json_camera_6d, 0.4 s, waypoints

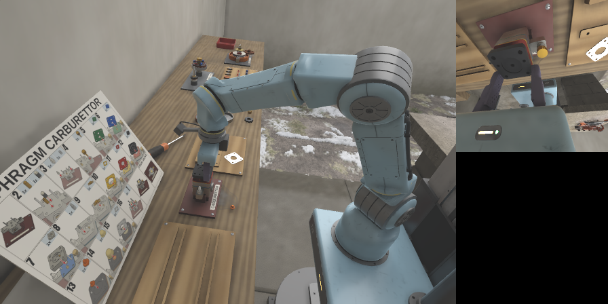R -48 31 731, -8 79 61, 13 -60 79, 50. Camera 579, 8 -79 -60
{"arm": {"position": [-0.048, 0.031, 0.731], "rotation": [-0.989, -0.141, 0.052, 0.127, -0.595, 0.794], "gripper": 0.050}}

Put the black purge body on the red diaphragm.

{"arm": {"position": [-0.049, 0.038, 0.738], "rotation": [-0.989, -0.141, 0.053, 0.128, -0.596, 0.793], "gripper": 0.045}}
